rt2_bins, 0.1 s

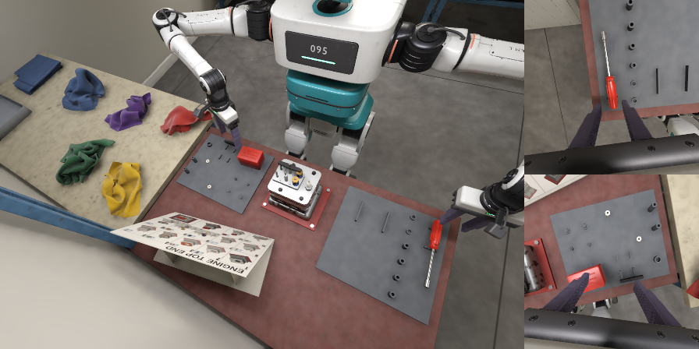R 344 -265 135, 8 -2 -100, -38 -93 -1, 94. L 342 507 121, 0 0 -100, 5 -100 0, 44. Base. Camera 724 209 866, -35 -34 -88, -47 87 -15

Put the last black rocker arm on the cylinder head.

0 119 116 115 127 124 146 67 128 128 128 128 128 128 168 128 128 128
